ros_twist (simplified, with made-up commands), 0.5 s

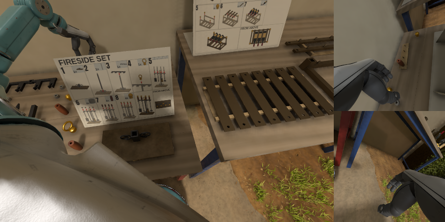R 100 -419 520, -1 0 -100, 100 -1 -1, 50, tips 15 14 125, 21 80 125, 4 79 125. L 448 637 798, -20 -3 -98, -97 -13 20, 41, tips 15 -19 124, 22 -75 125, 4 -75 125. Base. Head 33 59. Camera 190 37 1202, 44 28 -85, 54 -84 0

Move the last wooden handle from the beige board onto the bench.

right_twist: {linear: {x: 0.000, y: 0.000, z: 0.000}, angular: {x: 0.00, y: 0.00, z: 0.00}}
right_gripper: {position: 0.050}
right_thumb: {thumb_x: 0.000, thumb_y: 0.000, thumb_z: 0.000}
right_index: {index_x: 0.000, index_y: 0.000, index_z: 0.000}
right_middle: {middle_x: 0.000, middle_y: 0.000, middle_z: 0.000}
left_twist: {linear: {x: 0.184, y: -0.064, z: -0.026}, angular: {x: 0.00, y: 0.00, z: 0.00}}
left_gripper: {position: 0.041}
left_thumb: {thumb_x: 0.000, thumb_y: 0.000, thumb_z: 0.000}
left_index: {index_x: 0.000, index_y: 0.000, index_z: 0.000}
left_middle: {middle_x: 0.000, middle_y: 0.000, middle_z: 0.000}
cmd_vel: {linear: {x: 0.000, y: 0.000}, angular: {z: 0.000}}
head: {pan: 0.00, tilt: 0.00}
